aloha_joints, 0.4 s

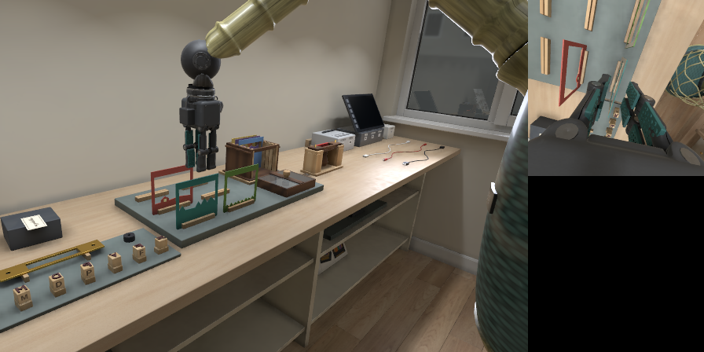R joints 132 13 30 96 -41 -51 -36, 782 -93 181, 0 -1 -100, -98 22 0, 30. Torso joints 595. Camera 265 543 424, 45 -84 -32, -87 -49 7
[2.297, 0.235, 0.517, 1.675, -0.724, -0.889, -0.636, 0.26, 0.595]

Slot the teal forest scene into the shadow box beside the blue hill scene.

[2.279, 0.219, 0.516, 1.677, -0.728, -0.865, -0.621, 0.26, 0.594]
